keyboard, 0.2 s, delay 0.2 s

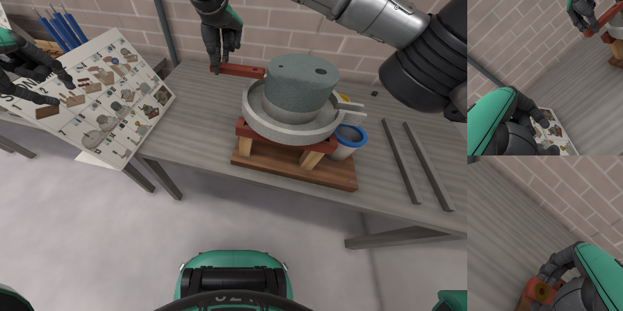R -38 200 422, 1 100 -1, 25 1 97, 22, tips 15 26 124, 23 63 126, 6 63 125, -10 43 56, -22 42 51. L -330 175 265, 11 97 24, -41 26 -88, 13, tips 15 -27 124, 15 -68 125, 7 -43 74, -10 -40 66, -22 -39 59. Base. Head 0 42. Camera 467, 0 83 56, 100 0 0

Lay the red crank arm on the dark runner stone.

R> d2 x14
